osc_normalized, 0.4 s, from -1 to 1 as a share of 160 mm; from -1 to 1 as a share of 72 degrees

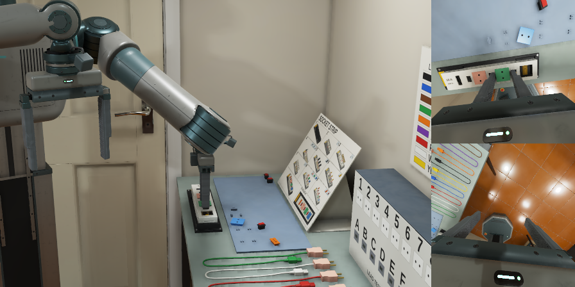R 626 -14 434, 0 0 -100, 0 -100 0, 128. L 139 544 56, 0 0 -100, 92 -39 0, 46. Base. Camera 1716 -318 803, -83 47 -30, 49 87 1

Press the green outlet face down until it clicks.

[0.000, 0.000, 0.000, 0.000, 0.000, 0.000, -1.00, 0.000, 0.000, 0.006, 0.000, 0.000, 0.000, 0.28, 0.000, 0.000, 0.000]
